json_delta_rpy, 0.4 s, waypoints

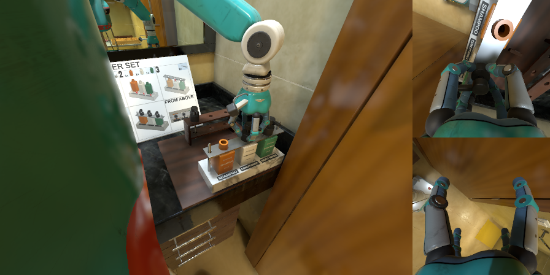R 236 -438 625, 56 -3 -83, -7 -100 -1, 126, tips 0 -73 123, 72 0 123, 0 72 123, -72 0 123. L 401 310 148, 2 -1 -100, -88 47 -2, 26, tips 0 20 123, 21 0 123, 0 -20 123, -19 0 123. Base. Head 58 38. Camera 121 73 406, 42 67 -62, 85 -53 0

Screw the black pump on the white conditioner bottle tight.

{"right": {"position": {"x": -0.3, "y": 0.2, "z": 0.1}}, "left": {"position": {"x": 0.3, "y": -0.9, "z": -1.4}, "rotation": {"roll": 1.0, "pitch": 0.1, "yaw": -50.0}, "grip": 0.10, "thumb": {"thumb_x": 0.0, "thumb_y": -11.5, "thumb_z": -5.5}, "index": {"index_x": -17.6, "index_y": 0.0, "index_z": -7.6}, "middle": {"middle_x": 0.0, "middle_y": 18.3, "middle_z": -8.6}, "ring": {"ring_x": 15.3, "ring_y": 0.0, "ring_z": -7.4}}, "base": {"forward": 0.1, "left": 0.0, "turn_left": 0.0}}
